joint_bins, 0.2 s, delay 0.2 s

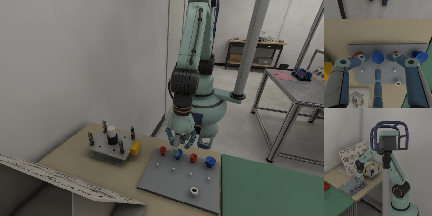R joints -14 24 111 -3 37 -59, 433 107 68, 1 0 -100, 26 96 0, 46, tips 0 -31 147, 27 16 147, -27 15 147. Torso joints 278. Base. Camera 839 289 469, -74 -47 -48, -55 84 2

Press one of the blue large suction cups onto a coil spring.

128 133 129 128 122 128 69 128 133 128 124 126 128 132 125 128 128 128 128 128
